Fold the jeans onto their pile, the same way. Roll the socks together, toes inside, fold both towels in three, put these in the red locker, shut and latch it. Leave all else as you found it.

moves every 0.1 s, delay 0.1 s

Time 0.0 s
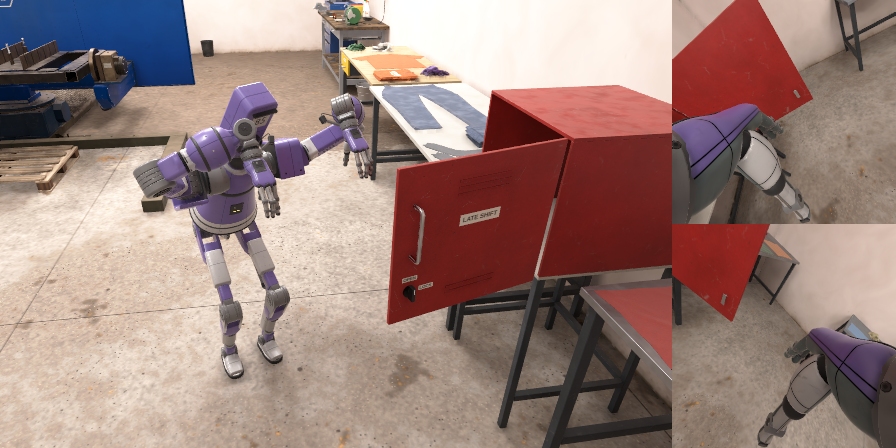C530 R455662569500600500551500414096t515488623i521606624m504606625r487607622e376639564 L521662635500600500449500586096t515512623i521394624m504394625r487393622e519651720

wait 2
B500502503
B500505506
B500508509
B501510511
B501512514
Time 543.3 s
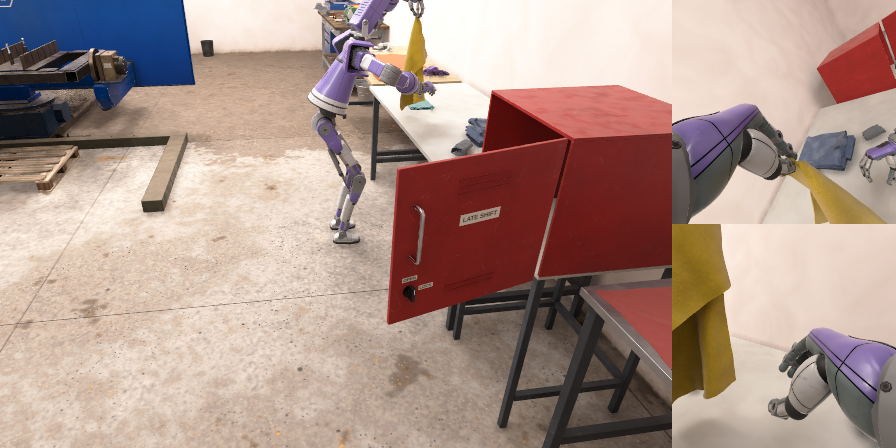C530 R635680961511574567582455536041t515519624i521575625m504575625r487576622e572631861 L622580999528593475431537562000t517462625i525451625m504452626r487453622e564597999

R507488500504499505500 L500500498499510500500
R507488500504498506500 L500500497499511500500
R506487500504498506500t500499500m500501500 L500500497500511501500
R505487500504499506500 L500500498500511500500
R505486500503499505500 L500500498500511500500
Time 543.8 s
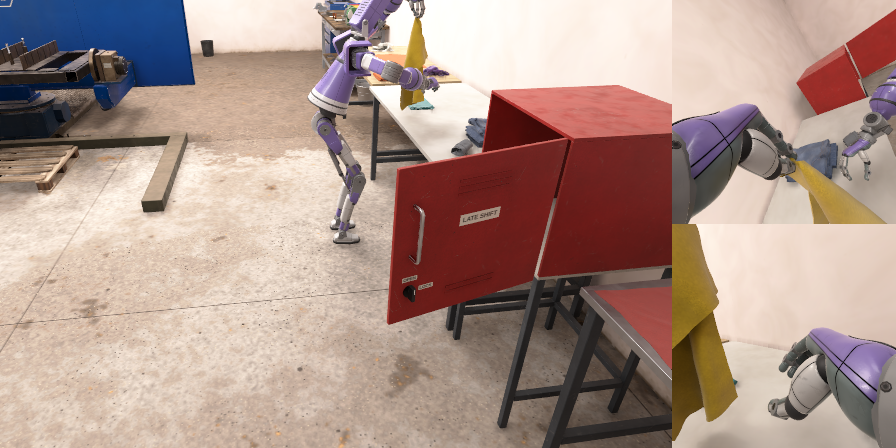C530 R638673961502569572585461535042t515518624i521575625m504576625r487576622e573627862 L622581999522593470445538574000t517462625i525451625m504452625r487453622e568599999

R505486501503499505500 L500500498500511500500
R505486500504499506500i500501500r500501500 L501500497500511500500
R505487500504499506500 L501500497500511500500
R505486500504499505500 L500500497500511500500e507499494
R505486501504499506500 L500499498500511500500
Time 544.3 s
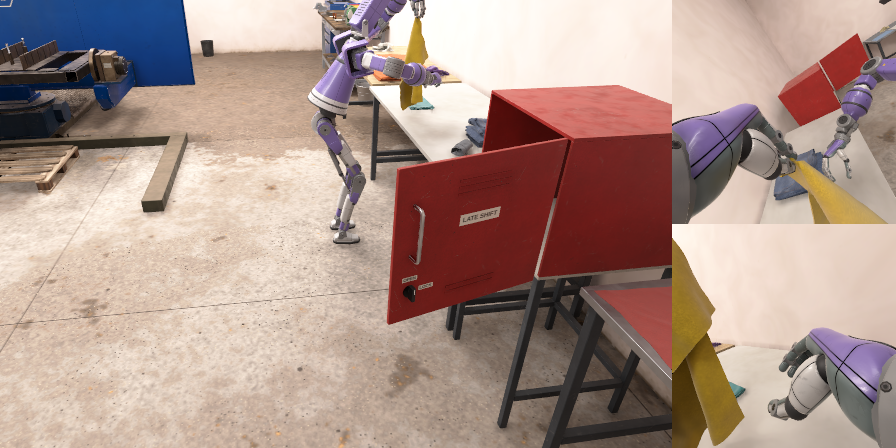C530 R640666961494564577588468534043t515518624i521576625m504576625r487576622e575623863 L622581999516593466461538584000t517461625i525451625m504452625r487453622e573601999

R504486501504499506500t500499500 L500499497500511500500
R504486500504499506500 L500500497500511500500
R504485500504499505500e501498501 L500500497500511500500
R504485500504499505500 L500500498501511501500
R504486500504499506500i500501500m500501500r500501500 L500500497501511501500
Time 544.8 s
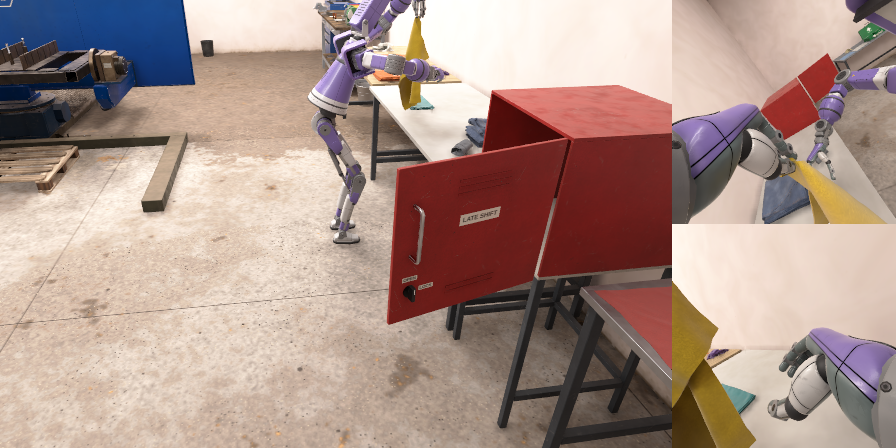C530 R642658962486557581591475534044t515517624i521576625m504576625r487576622e576620864 L622581999509593463479538590000t517461625i525451625m504452625r487453622e578601999

R504485500504498506500 L500500497500511500500
R503485500504498506500 L501501497500512500500
R503485500504499505500 L501500498500511500500
R503484500504499505500t500499500 L500499497500511500500
R502484500504499505500 L500500497500511500500
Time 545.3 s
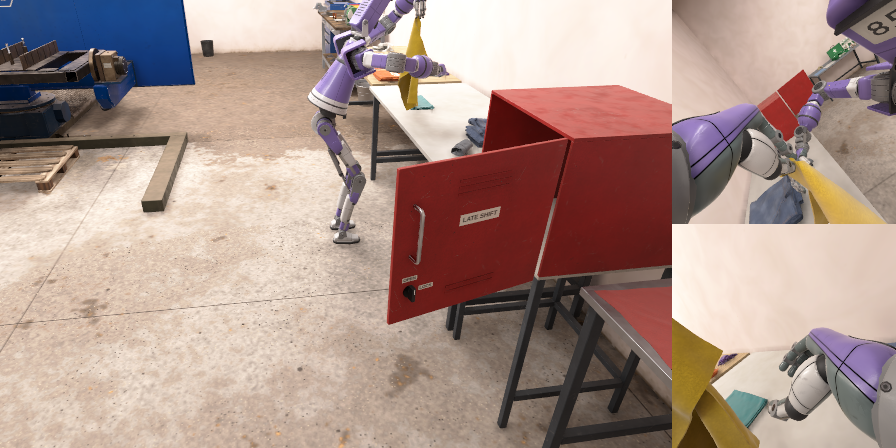C530 R644649962478549584592482535045t515517624i521577625m504577625r487577622e577617865 L622580999501593462498538593000t516461625i525451625m504453625r487453622e583601999

R502485501504499506500 L500500497500511500500
R502485501504499506500 L500500497500511500500
R502484500504499506500i500501500m500501500r500501500 L500500497501511500500
R502484500504499506500 L500500497501511500500
R501485500504499505500 L500500497500511500500
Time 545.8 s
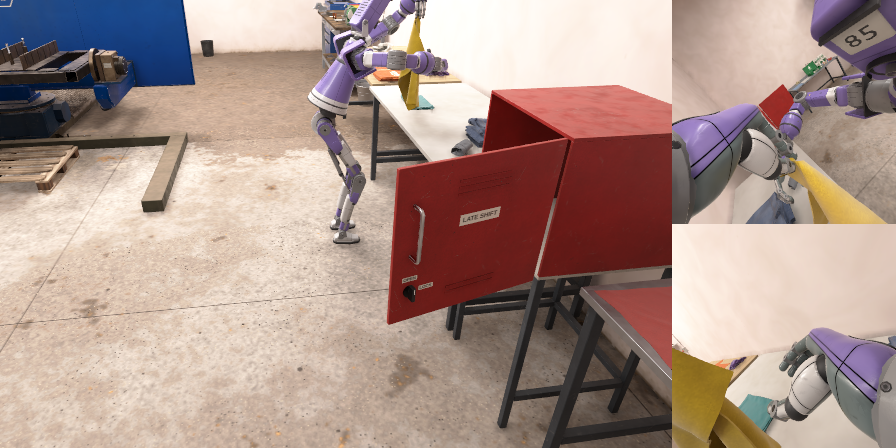C530 R644641962472540587593489535046t515517624i521577625m504577625r487578622e578615866 L621581999493593463517537591000t516461625i525451625m504453625r487453622e588599999

R501487500503499504500 L500500497500509500500e505494488
R501491500502499503500 L500500498500506500500
R500495500
hold
L500499500
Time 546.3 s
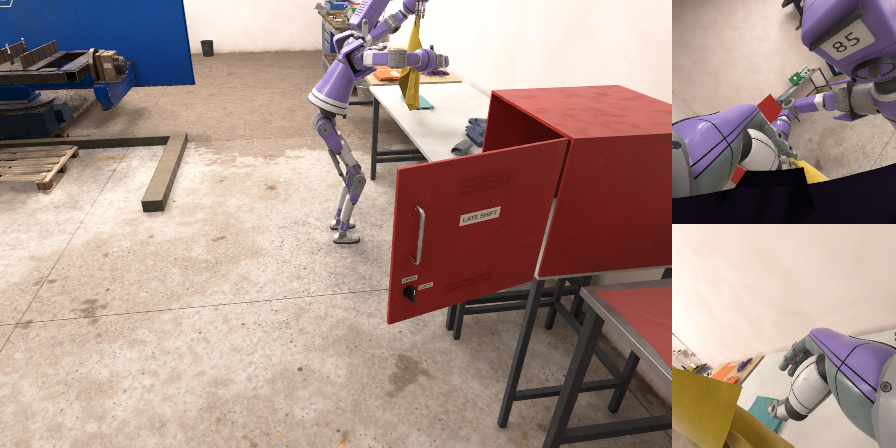C530 R644636962469536588593492536046t515517624i521578625m504578625r487578622e579613866 L621581999490593464525538589000t516461625i525451625m504453625r487453622e589598999

hold
hold
hold
hold
hold
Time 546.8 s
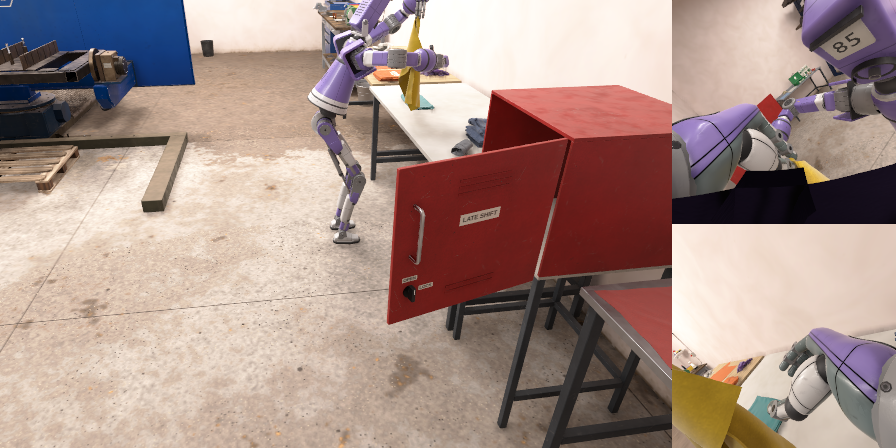C530 R644636962469536588593492536046t515517624i521578625m504578625r487578622e579613866 L621581999490593464525538589000t516461625i525451625m504453625r487453622e589598999

hold
hold
hold
hold
hold
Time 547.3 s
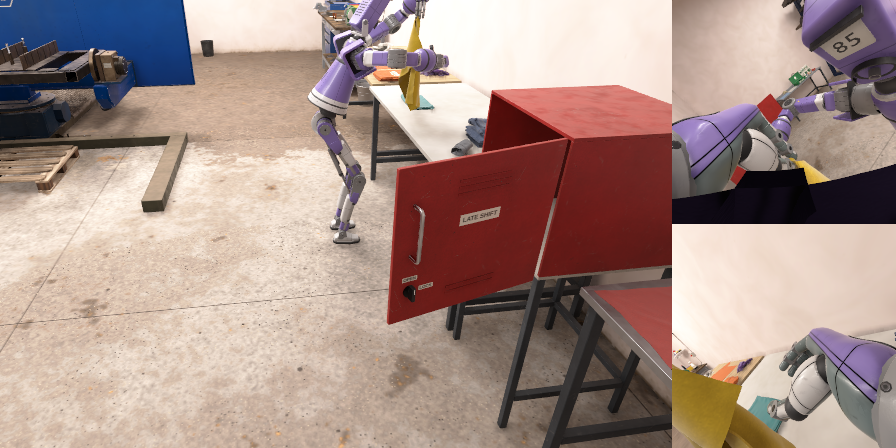C530 R644636962469536588593492536046t515517624i521578625m504578625r487578622e579613866 L621581999490593464525538589000t516461625i525451625m504453625r487453622e589598999

hold
hold
hold
hold
hold
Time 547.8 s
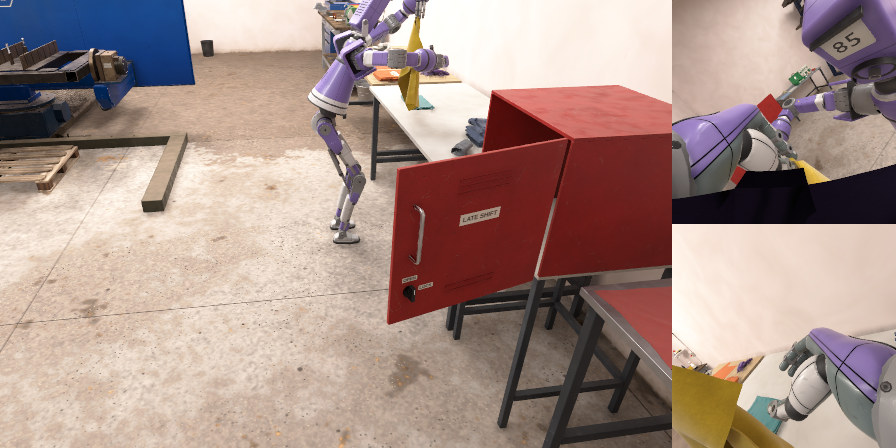C530 R644636962469536588593492536046t515517624i521578625m504578625r487578622e579613866 L621581999490593464525538589000t516461625i525451625m504453625r487453622e589598999

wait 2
R503499506500497500500t500499500
R505497512501493500500m500501500r500501500
R507496518501489499500
R508495522500486499500t500499500i500501500
R507495523500485499500
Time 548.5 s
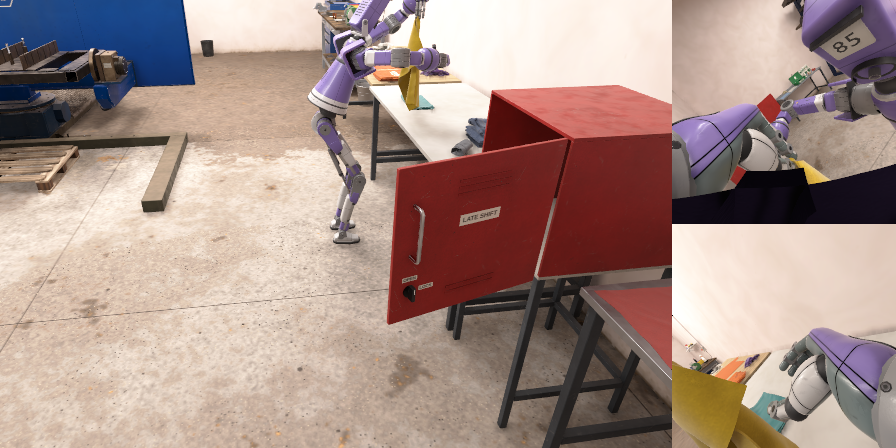C530 R646635968459535584588491547047t515516624i521578625m504578625r487579622e588612873 L621581999490593464525537589000t516461625i525451625m504453625r487453622e589598999

R506495523501485499500r500501500
R504496523501486499500
R503496523501486499500t500499500i500501500m500501500
R502496522500486499500
R500497522500486499500
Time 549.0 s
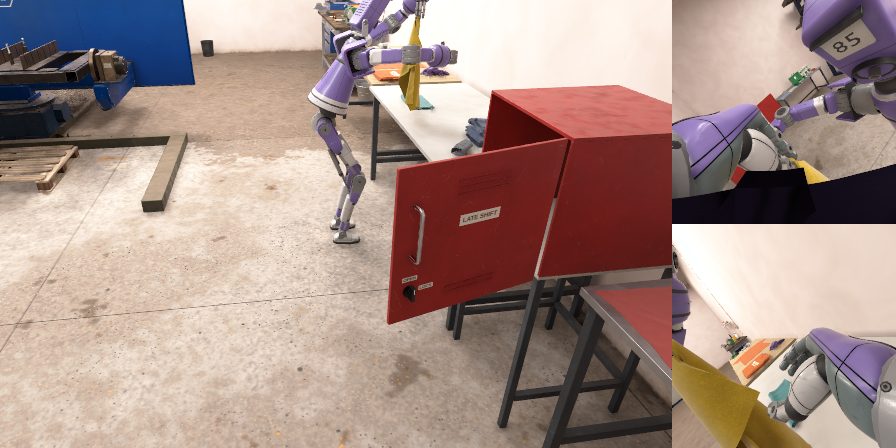C530 R648633979438536570572489569049t515515624i521579625m504579625r487580622e602612889 L621581999490593464525537589000t516461625i525451625m504453625r487453622e589598999

R498496522501486499500
R497497523501486500500t500499500i500501500r500501500
R497497522500486499500
R497498522500486499500m500501500
R496498522500486499500
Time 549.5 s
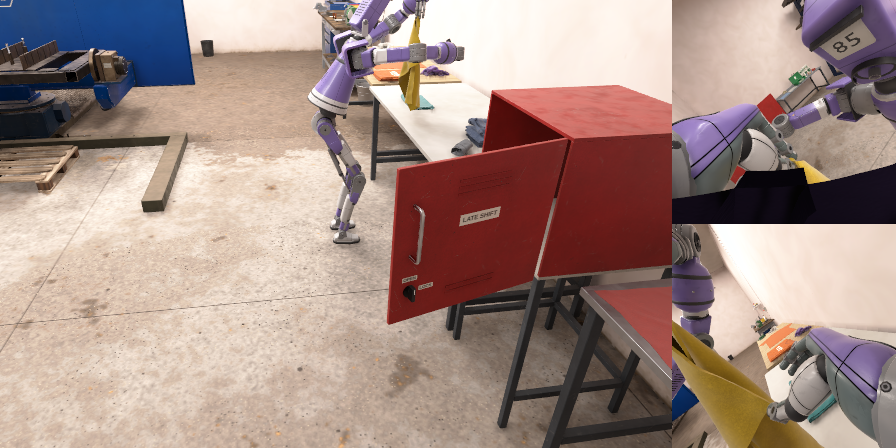C530 R646631990422537551551488585051t514514624i521580625m504579625r487580622e611613908 L621581999490593464525537589000t516461625i525451625m504453625r487453622e589598999

R494498522501486499500
R494498517501489499500
R495499512500492500500
R498499506500495500500
hold
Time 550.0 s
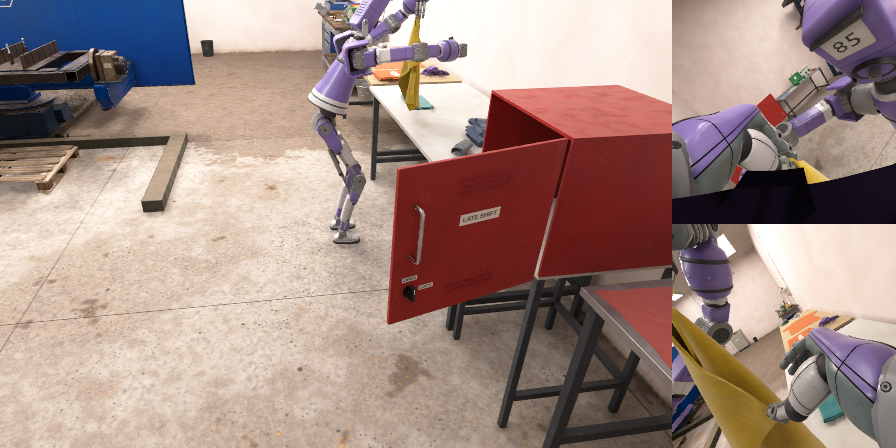C530 R643630999414537535532487594051t514514624i521580625m504580625r487580622e615616924 L621581999490593464525537589000t516461625i525451625m504453625r487453622e589598999

hold
hold
hold
hold
R494502497499503499500t501503500i500498500m500499500r500498500
R487504494499505498500t501509499i500495499m500497499r500496500
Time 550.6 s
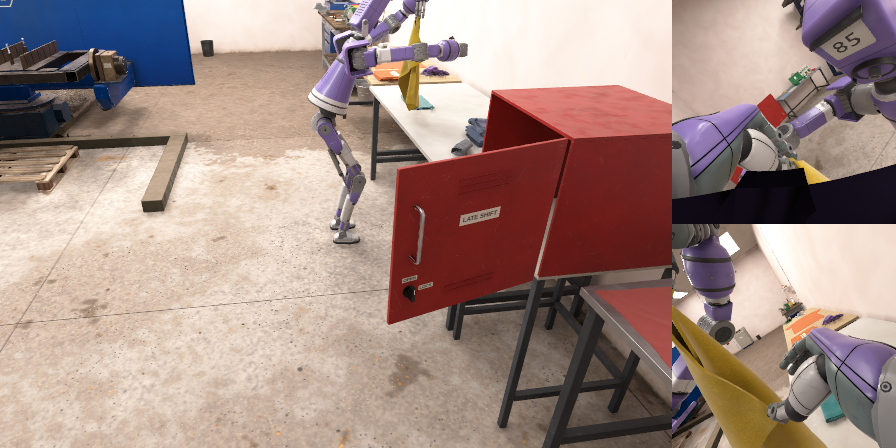C530 R643630999414538535533487594051t515514624i521580625m504580625r487580622e614615922 L621581999490593464525538589000t516461625i525451625m504453625r487453622e589598999

R484505492499506497500t500501500i500499500m500499500
R484506492499506497500t500506500i500497500m500497500r500496500
R484505493499506497500t500500501i500499500m500498500e489491468
R484506493499506497500t500503500i500496500m500495500r500496500e487491469
R484505492499506497500t500499500i500499500m500498500e487491472
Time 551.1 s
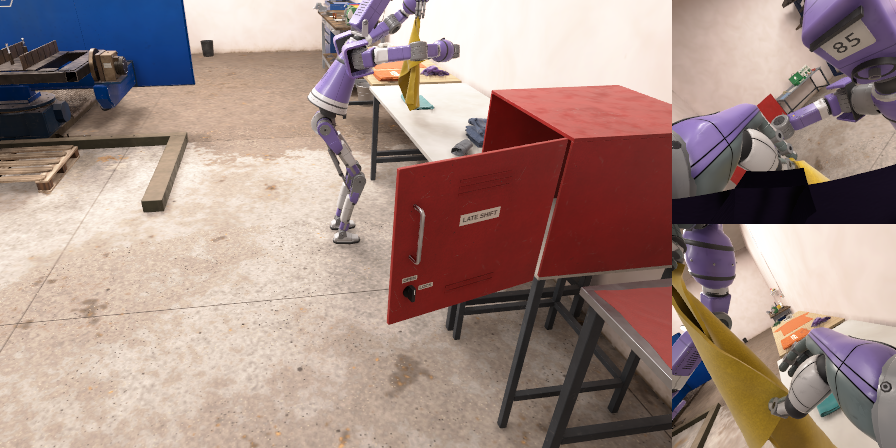C530 R634634995421543543542487590040t515520624i521575625m504576625r487574622e609611904 L621581999490593464525538589000t516461625i525451625m504453625r487453622e589598999

R485504493499506497500t500506499i500497500r500497500e488495475
R490503496t500501500i500499500m500498500r501500500e493499485
Rt500504500i500498500r500497500e497499495
Rt501511498i500494499m500495499r500501500
Rt500501500i500497500m500496500r500498500
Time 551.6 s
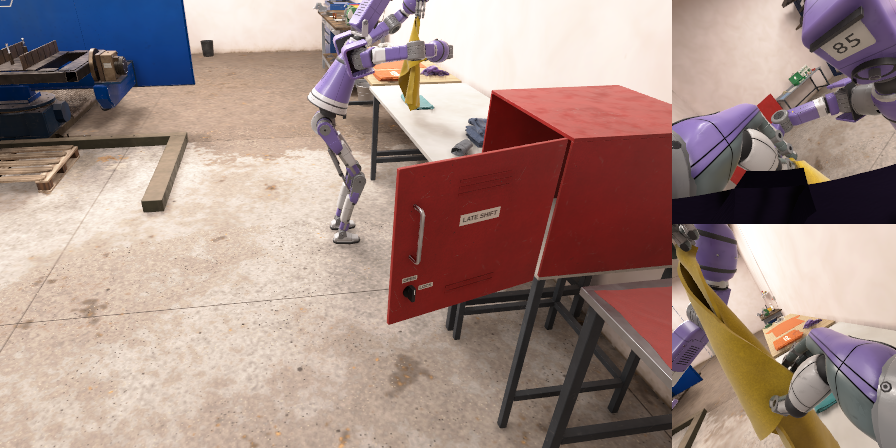C530 R630635994424545547547486587030t516527624i521571625m504572625r487571622e606609897 L621581999490593464525538589000t516461625i525451625m504453625r487453622e589598999

Rt500502500m500499500r500496500 L500500500
Rt499497501i500501501m500499501r500497500
Rr500496500
Rt500507498i500495499m500497499r500497500
Rt500501500i500499500m500499500r500500499
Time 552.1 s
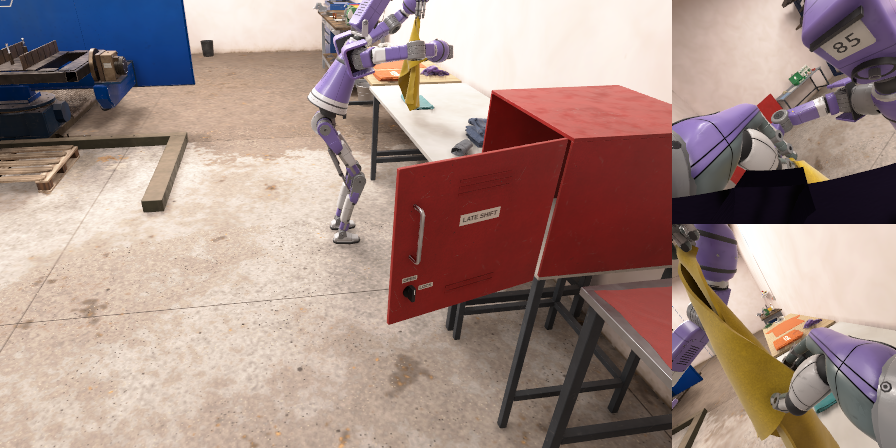C530 R630635994424545547546486588025t515528624i521569625m504569625r487566622e606609897 L621581999490593464525538589000t516461625i525451625m504453625r487453622e589598999

Rt500506499i500496499m500498499r500498500
Rt500497501i500500501m500499500r500499500
Rt500499500i500499500r500497500
Rt501507498i500496499m500497499r500497500
Rt500498501i500499500m500500501r500499500
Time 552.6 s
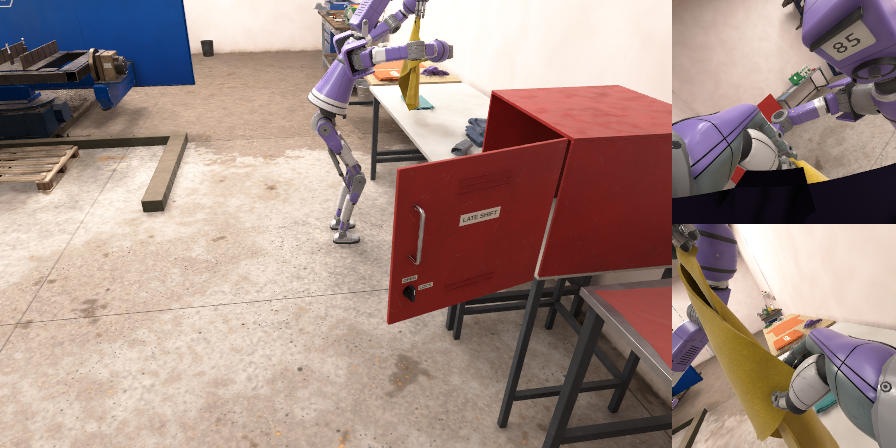C530 R630635994424545547546486588019t515531623i521565625m504566625r487563622e606609897 L621581999490593464525538589000t516461625i525451625m504453625r487453622e589598999

Rt500504499i500497499m500499500r500499500
Rt501511497i500493498m500497499r500499500
Rt500499500i500501500m500499500r500501500
Rt500503500i500499500m500498500r500498500
Rt500508497i499496499m500497499
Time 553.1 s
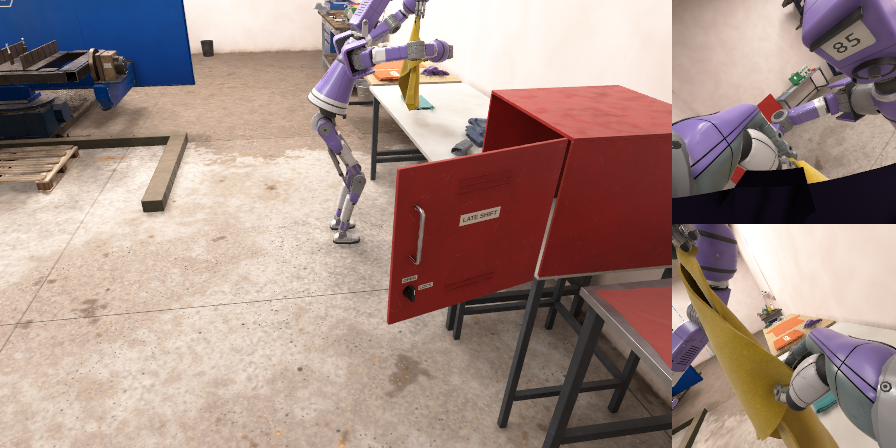C530 R630635994424545547546486588013t516536623i521563624m504564625r487563622e606609897 L621581999490593464525538589000t516461625i525451625m504453625r487453622e589598999

Rt499496502i500501502m500499501r500499500
Rt500495502i500503501m500501501r500499500
Rt500503500i500498500m500498500r500498500
Rt502515495i500491497m501494498r500497500
Rt501515494
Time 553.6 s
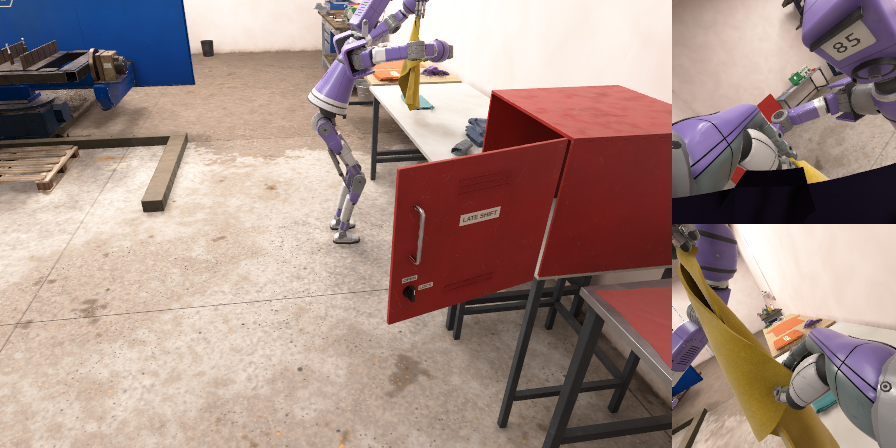C530 R630635994424545547546486588002t516542622i521558624m504560624r487559622e606609897 L621581999490593464525538589000t516461625i525451625m504453625r487453622e589598999

Rt501512495i500493497m500495498r500498500
Rm500497499
hold
Rt501512495r500499500
Rm500497499
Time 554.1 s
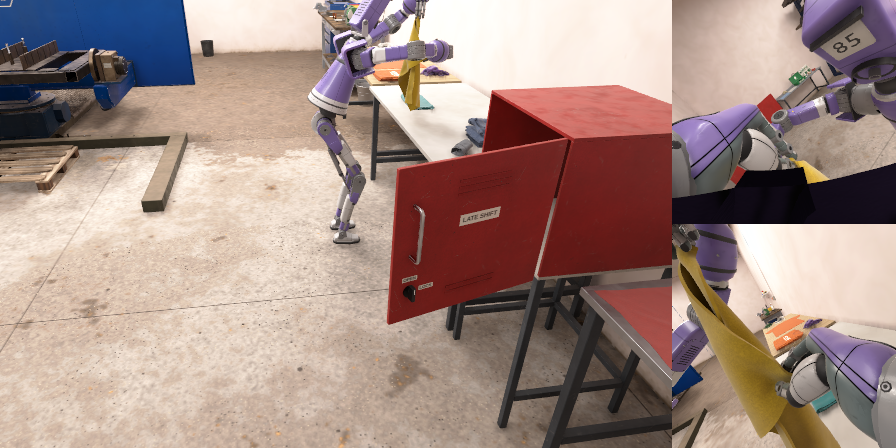C530 R630635994424545547546486588000t516544621i521559624m504558624r487557622e606609897 L621581999490593464525538589000t516461625i525451625m504453625r487453622e589598999

Ri499492497
hold
hold
hold
hold
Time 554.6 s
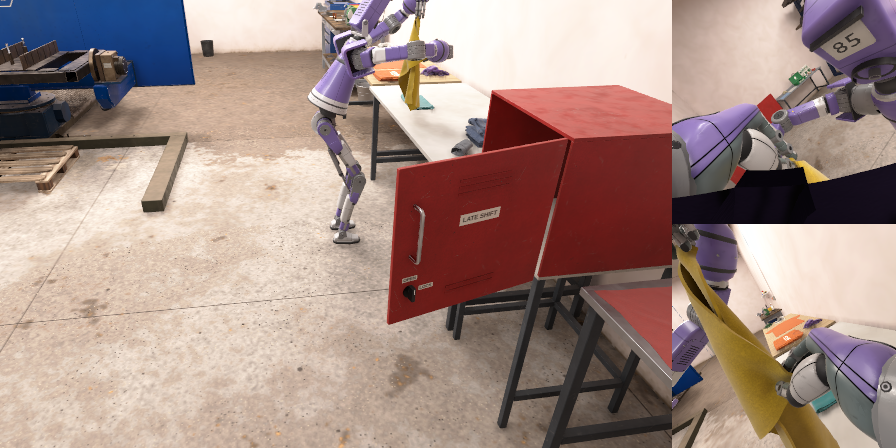C530 R630635994424545547546486588000t516544621i521559624m504558624r488557622e606609897 L621581999490593464525538589000t516461625i525451625m504453625r487453622e589598999

hold
hold
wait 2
R501500498501503500500 L500501501500497500500
R502500496501507499500 L499501501500494500500
R502499493502510499500 L499502502501491500500
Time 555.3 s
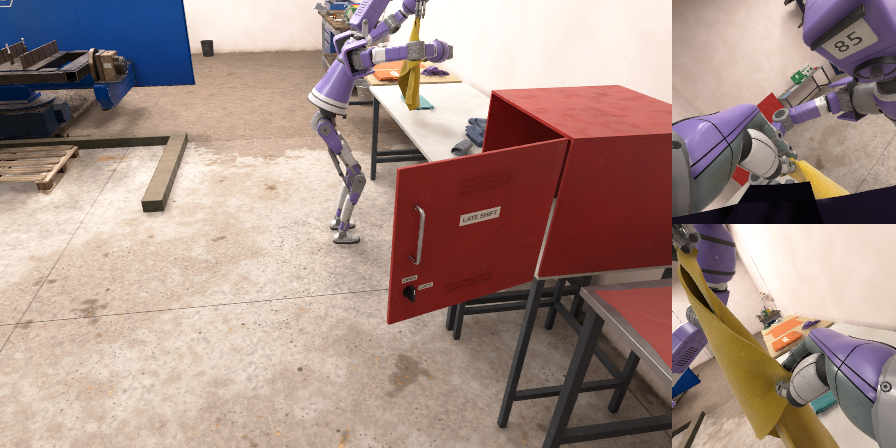C530 R631635993427545551551485585000t516544621i521559624m504558624r488557622e604609895 L621581999491593464521537590000t516461625i525451625m504453625r487453622e588599999

R501499492502512499500 L499502502501488500500
R502499492502513499500 L499503502500487500500
R502498493502513499500 L499503503500487500500
R502498493502512500500 L499504504500487500500e488504519
R501498492502512500500i500491497 L499504503500487500500e486502519
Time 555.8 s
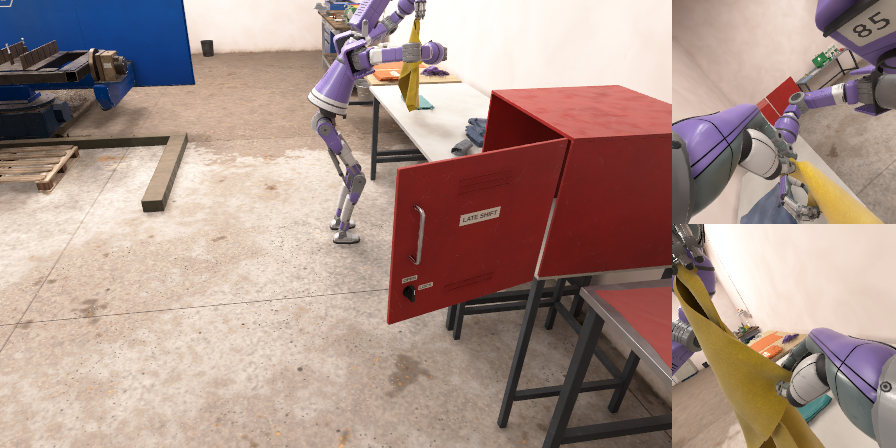C530 R632634990441544568568482571000t516544621i521559624m504558624r488557622e597610884 L621583999500593464500536593000t516461625i525451625m504452625r487453622e583601999

R501498492502513499500 L498503503501487500500
R500498492502513499500 L498503502501488500500
R500498492502513499500r500499500 L499503503500487500500
R500497492502512499500m500496499 L499504503500487500500
R500496493502512499500 L499504503500487500500
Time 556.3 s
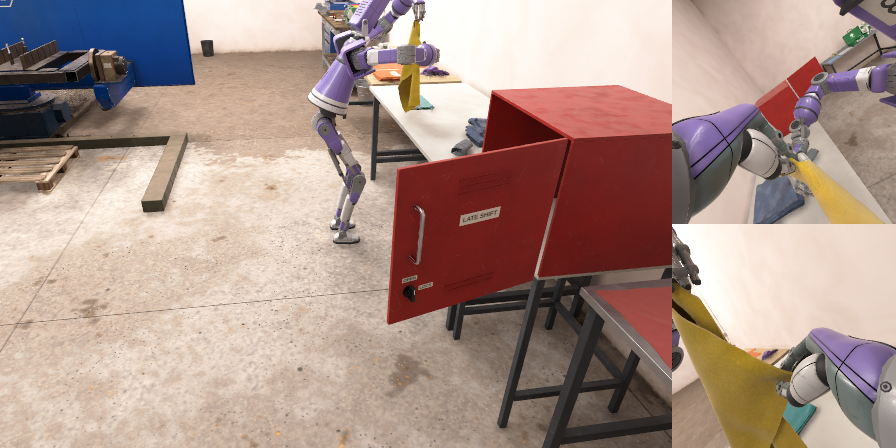C530 R633633986460542581582478552000t516544621i521559624m504558624r488556622e589611875 L621585999508594466478535591000t516461625i525451625m504452625r487453622e577602999

R500497493502513499500 L499504503500488500500
R499497492502513500500e486497489 L499504503501488500500e493501506
R499496492501512499500i499490497e486496490 L499504503501487500500e487497510
R499496492499510497500e488496492 L499504503500487500500
R499494493498507494500t502512495e489494494 L498502503500487500500
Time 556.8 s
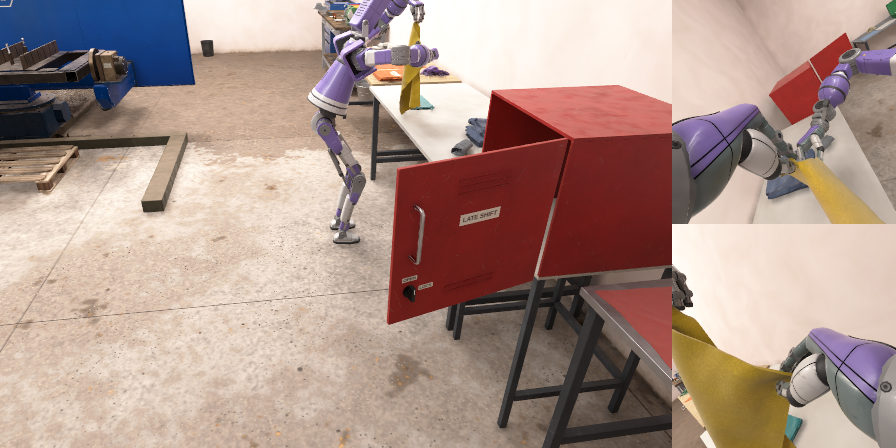C530 R634630982480541589591474532000t515544621i521559625m504558624r488556622e582610869 L621587999516594469457534583000t516461625i525451625m504452626r487453622e570602999

R500496493496506492500 L500505503501487501500
R500494492495505491500 L500505503501487501500
R499492491495505492500m500496498 L499505504501487501500
R498492491495505492500r500499500 L498505504501487501500
R497491492495505491500e488493495 L498505504501488500500
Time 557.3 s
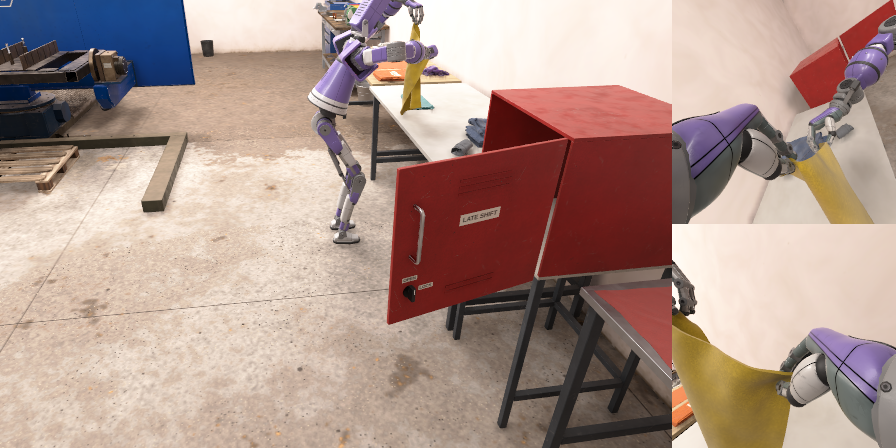C530 R634628978496550587590463525000t515544621i521559625m504558624r488555622e576604867 L620590999521595475438532571000t516461625i525451625m504452626r487453622e565601999

R498491492494505491500e488493495 L499505504501487500500
R497491492494505492500e488493496 L500505503501487501500
R497490493495505491500e489495496 L499505503501487501500
R497491494495505491500e491498496 L499506503501487501500
R497491495495505492500e493499497 L499505503501487501500
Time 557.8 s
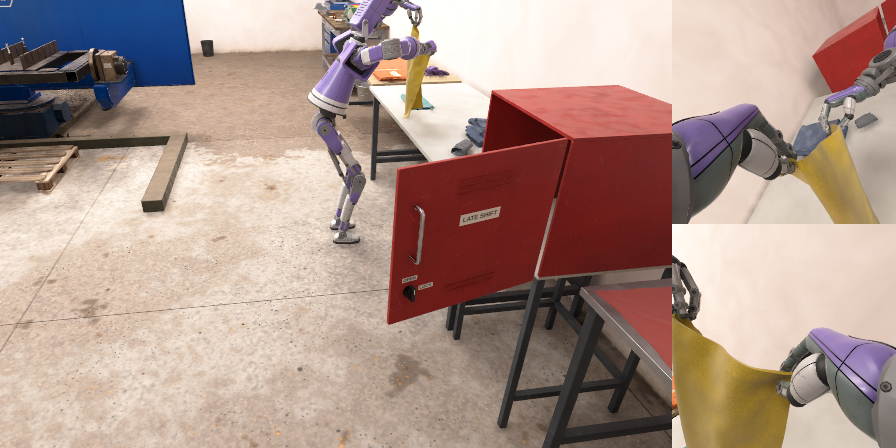C530 R633623973512557581585451521000t515544621i520559625m504558624r488555622e570602865 L620593999525595482422530555000t516461625i525451625m504452626r487453622e562599999

R498490496493505494500e495499498 L500504502501488501500
R498490497491505497500e497499498 L500505502501489501500
R498490498490505500500e499496500 L499505502500490501500
R497490498489505501500e501492504 L499504502500490501500
R497490499488506502500e502489504 L500504502500490500500
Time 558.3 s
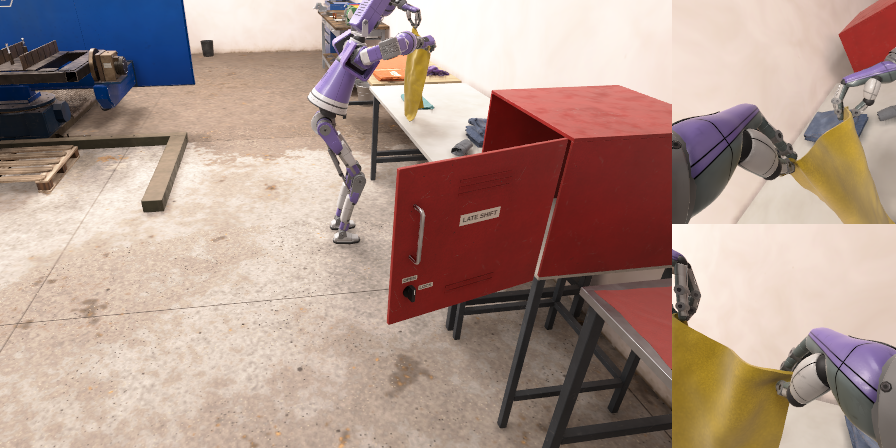C530 R632618971522569569585451521000t515544621i520559625m504558624r488555622e569600865 L620595999526596488412528538000t516461625i525451625m504452626r487453622e560596999

R497490499488506502500e504487507 L500504501501490500500
R498490499489506502500e504486508 L499505501501490501500
R498490499489506502500e505486509 L499504501500491501500
R497490499489506502500e506485511 L500504502500491501500
R497489499489505502500e505484512 L500504502500490501500
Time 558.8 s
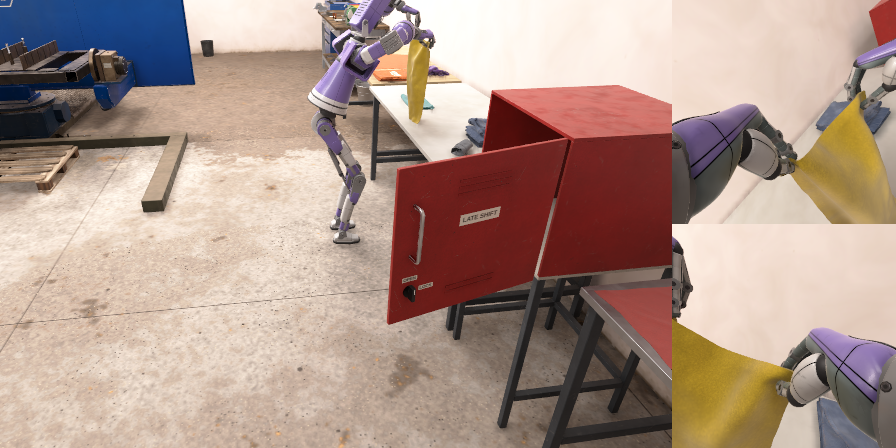C530 R631613970526582550589459521000t515544621i520559625m504558624r488555622e571593869 L620597999526596493406527522000t516461625i525451625m504452626r487453622e561594999

R498489499488505502500e506483513 L499504501500490501500
R497490500488506503500e507483514 L500504501500490501500
R497489500489506502500e507483516 L500503501501490500500
R497489500489506502500e507484517 L500504501501490501500
R497489500488506502500e507483518 L499504501500490501500
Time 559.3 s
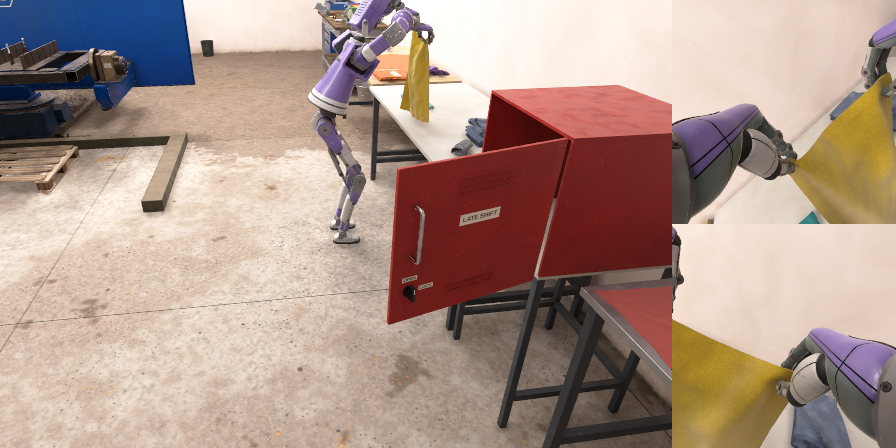C530 R629608968526592529593467519000t515544621i520559625m504558624r488555622e575584877 L620600999526597499403526504000t516461625i525451625m504452626r487453622e562590999

R497489501488506502500e508484520 L500504501500491501500
R497489501489506502500e509486520 L500503501500491500500
R497490501489505502500e509488520 L500503500500490501500
R498491501491504502500e508490517 L500502500501492501500i494514494
R499494501493503501500e506493514 L500502500501494500500m501508496
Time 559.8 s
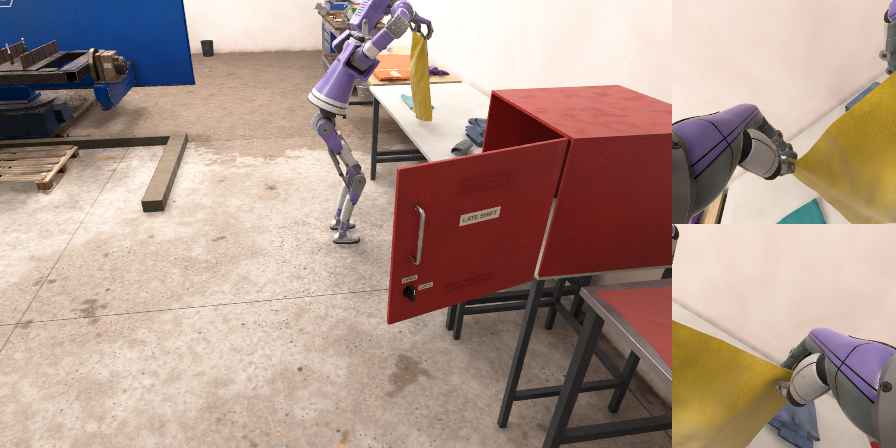C530 R628603968524597508595475516000t515544621i520559625m504558624r488555622e579577887 L620602999524597503404524488000t515461625i526451625m504451626r487453622e564587999

R499496501496502500500e503496508 L500501500500497500500t502475490
R499499500
hold
hold
hold
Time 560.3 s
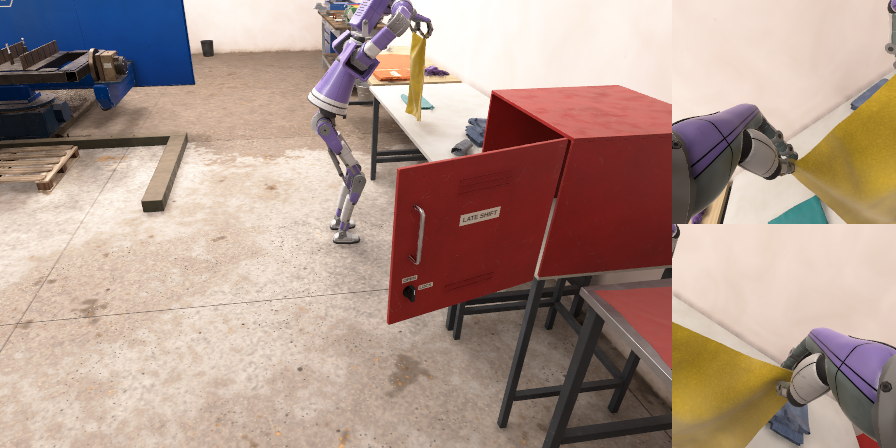C530 R627602968524597504596475515000t515544621i520559625m504558624r488555622e580576889 L620602999524597504404524485000t516461625i526452625m504451626r487453622e564587999

hold
hold
hold
hold
hold
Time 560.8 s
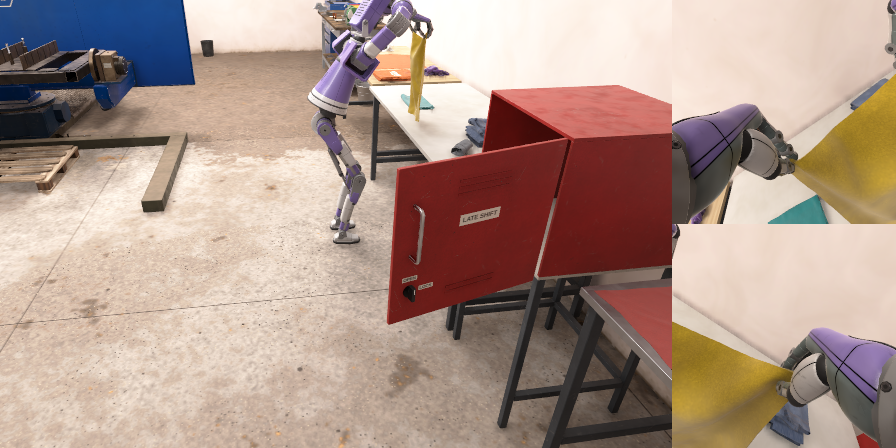C530 R627602968524597504596475515000t515544621i520559625m504558624r488555622e580576889 L620602999524597504404524485000t516461625i526452625m504451626r487453622e564587999

hold
hold
hold
hold
hold
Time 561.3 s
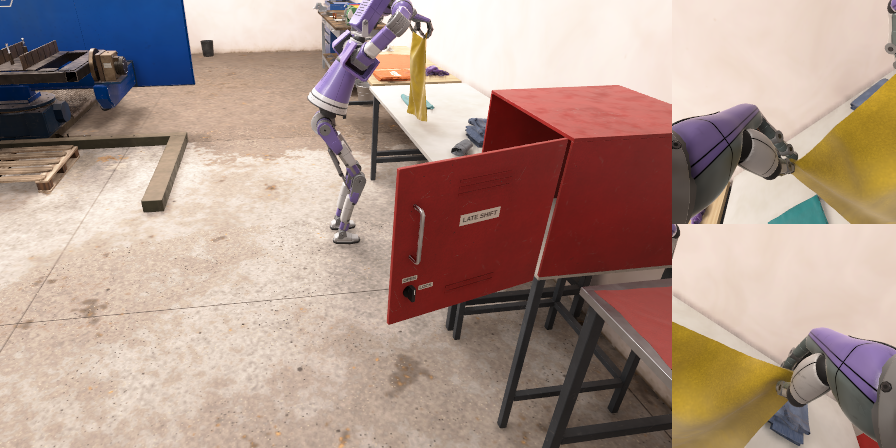C530 R627602968524597504596475515000t515544621i520559625m504558624r488555622e580576889 L620602999524597504404524485000t516461625i526452625m504451626r487453622e564587999

hold
hold
hold
hold
hold
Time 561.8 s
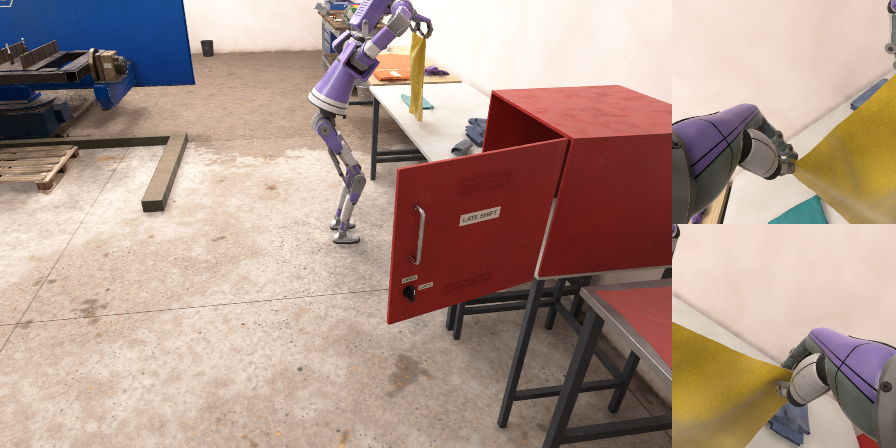C530 R627602968524597504596475515000t515544621i520559625m504558624r488555622e580576889 L620602999524597504404524485000t516461625i526452625m504451626r487453622e564587999

hold
hold
hold
hold
hold
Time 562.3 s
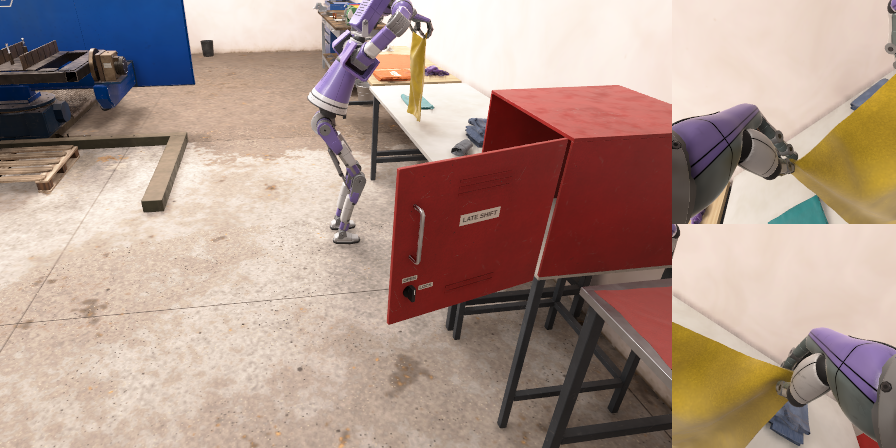C530 R627602968524597504596475515000t515544621i520559625m504558624r488555622e580576889 L620602999524597504404524485000t516461625i526452625m504451626r487453622e564587999

hold
hold
hold
hold
hold
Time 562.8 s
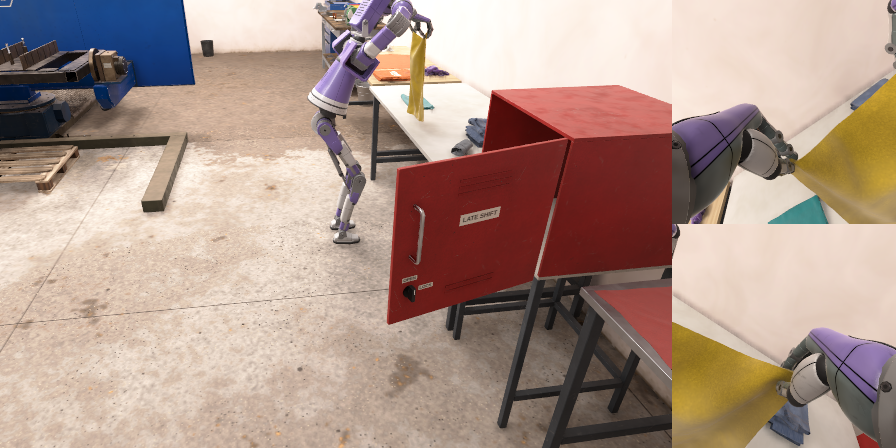C530 R627602968524597504596475515000t515544621i520559625m504558624r488555622e580576889 L620602999524597504404524485000t516461625i526452625m504451626r487453622e564587999

hold
hold
hold
hold
hold
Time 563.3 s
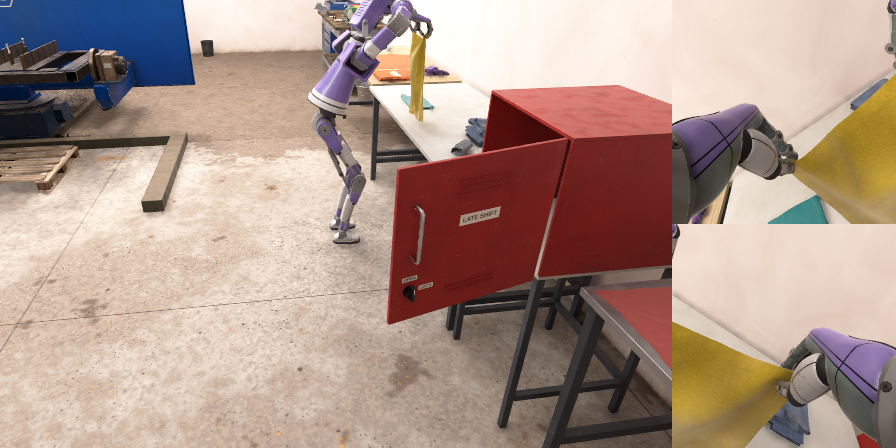C530 R627602968524597504596475515000t515544621i520559625m504558624r488555622e580576889 L620602999524597504404524485000t516461625i526452625m504451626r487453622e564587999

hold
hold
hold
hold
hold
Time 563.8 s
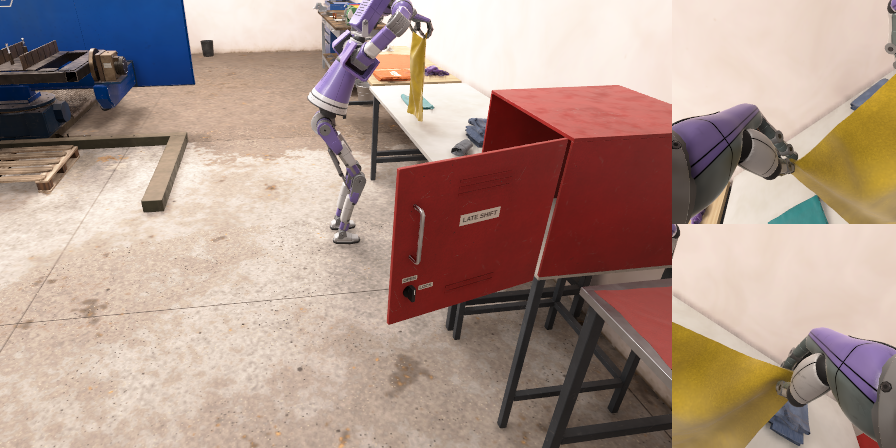C530 R627602968524597504596475515000t515544621i520559625m504558624r488555622e580576889 L620602999524597504404524485000t516461625i526452625m504451626r487453622e564587999

hold
hold
hold
hold
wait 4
B497500500
